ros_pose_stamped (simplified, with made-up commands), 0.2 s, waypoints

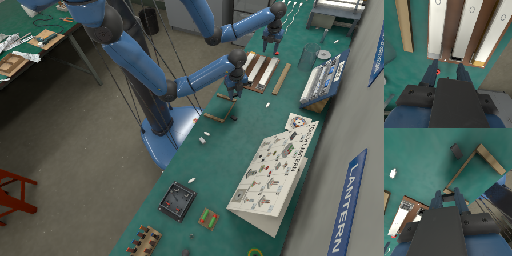R 407 69 72, 0 -1 -100, -70 -72 0, 32. L 446 448 69, 0 0 -100, -100 0 0, 48. Base. Camera 670 -611 908, -36 42 -83, 86 49 -12
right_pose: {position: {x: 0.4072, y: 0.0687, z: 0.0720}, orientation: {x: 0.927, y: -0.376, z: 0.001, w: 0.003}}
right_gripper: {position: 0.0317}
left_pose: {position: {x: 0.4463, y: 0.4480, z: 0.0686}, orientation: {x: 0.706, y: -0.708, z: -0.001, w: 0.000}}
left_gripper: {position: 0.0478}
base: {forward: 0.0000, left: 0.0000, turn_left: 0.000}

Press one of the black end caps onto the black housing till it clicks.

right_pose: {position: {x: 0.4145, y: 0.1766, z: 0.0720}, orientation: {x: 0.766, y: -0.643, z: -0.001, w: -0.002}}
right_gripper: {position: 0.0219}
left_pose: {position: {x: 0.4466, y: 0.4476, z: 0.0678}, orientation: {x: 0.706, y: -0.709, z: 0.001, w: 0.000}}
